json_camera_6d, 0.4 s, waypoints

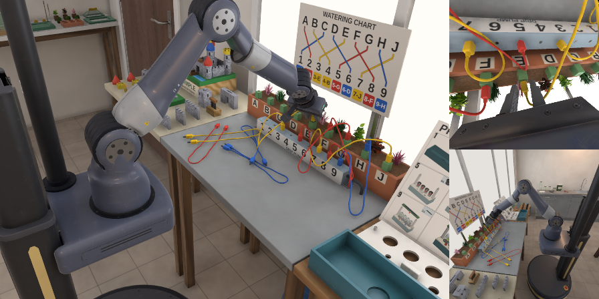R 293 -110 1283, 38 35 85, -81 -32 49, 26. Base. Camera 1532, 1 -85 -53
{"arm": {"position": [0.293, -0.110, 1.283], "rotation": [-0.451, 0.878, -0.162, -0.807, -0.324, 0.493], "gripper": 0.026}, "base": [0.000, 0.000, 0.000]}

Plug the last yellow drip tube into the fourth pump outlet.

{"arm": {"position": [0.259, -0.127, 1.247], "rotation": [-0.537, 0.815, -0.216, -0.778, -0.380, 0.501], "gripper": 0.026}, "base": [0.000, 0.000, 0.000]}
